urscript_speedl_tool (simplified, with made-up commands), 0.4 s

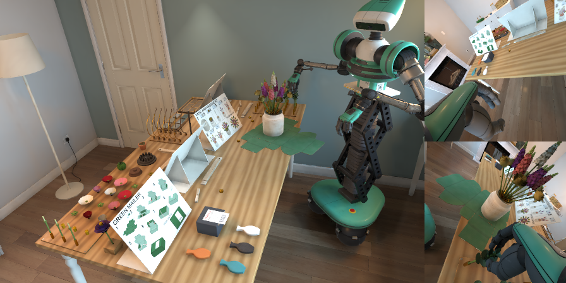R 574 946 2339, 0 100 0, -68 0 -74, 19, tips 16 27 124, 24 60 125, 6 63 125, -10 40 61, -21 39 55. L 618 827 1429, 0 100 0, 95 0 32, 28, tips 15 -25 124, 24 -68 126, 6 -69 125, -10 -40 66, -21 -39 60. Base. Camera 1152, -4 50 87, 100 9 0

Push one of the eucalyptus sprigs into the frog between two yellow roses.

right: speedl(in_tool([0.000, 0.000, -0.048, 0.00, 0.00, 0.00]), a=5)
right: rq_move(243)
right: set_thumb([0.000, 0.000, 0.000])
right: set_index([0.000, 0.000, 0.000])
right: set_middle([0.000, 0.000, 0.000])
right: set_ring([0.000, 0.000, -0.006])
right: set_little([-0.002, 0.003, -0.006])
left: speedl(in_tool([0.000, 0.000, 0.000, 0.00, 0.00, 0.00]), a=5)
left: rq_move(180)
left: set_thumb([0.000, 0.000, 0.000])
left: set_index([0.000, 0.000, 0.000])
left: set_middle([0.000, 0.000, 0.000])
left: set_ring([0.000, 0.000, 0.000])
left: set_little([0.000, 0.000, 0.000])
set_base([0.000, 0.000, 0.000])
